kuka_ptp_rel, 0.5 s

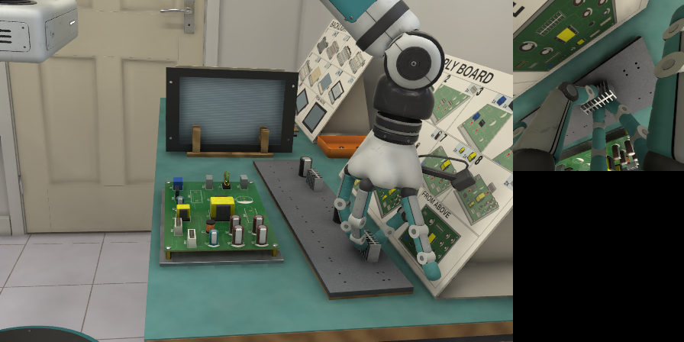R joints 29 66 63 -3 55 150, 647 -325 39, -9 0 -100, -99 -5 9, 15, tips 0 -15 147, 110 -36 132, 9 13 147, -9 13 146, -111 -36 131. Torso joints 746. Base. Camera 366 -926 376, 17 92 -36, 99 -16 7

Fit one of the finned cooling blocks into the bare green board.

PTP_REL {A1 -0.03, A2 -3.30, A3 3.22, A4 0.01, A5 0.06, A6 0.02}
GRIP(0.1)
SET_thumb({thumb_x 0.0, thumb_y 9.3, thumb_z -7.7})
SET_index({index_x -10.1, index_y 3.4, index_z 8.8})
SET_middle({middle_x -4.0, middle_y -7.3, middle_z -6.0})
SET_ring({ring_x 4.1, ring_y -7.0, ring_z -6.3})
SET_little({little_x 10.1, little_y 3.6, little_z 8.1})
